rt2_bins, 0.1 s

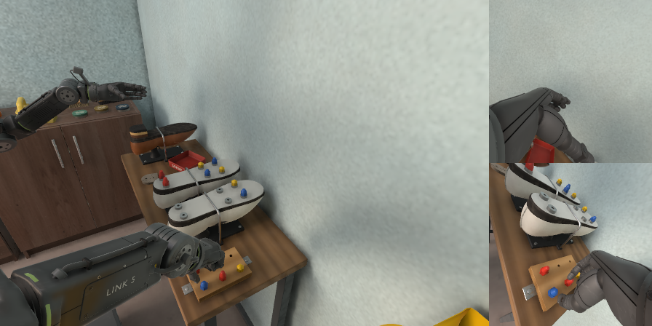R 407 -394 75, -1 0 -100, 93 38 -1, 16, tips 12 19 104, 13 60 105, 5 37 62, -8 34 55, -18 33 50. L 498 201 301, 51 -85 -9, -86 -52 2, 81, tips 13 10 103, 18 -89 104, 3 -89 105, -11 -90 102, -24 -88 86. Base. Camera 238 -736 592, 53 66 -53, 79 -61 3

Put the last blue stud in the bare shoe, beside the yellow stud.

0 128 128 128 128 128 128 202 128 128 128 128 128 128 128 128 128 128 128 128 128 128 128 128 128 128 128 128 128 0 128 128 128 128 128 128 128 128 128 128 128 128 128 128 128 128 128 128
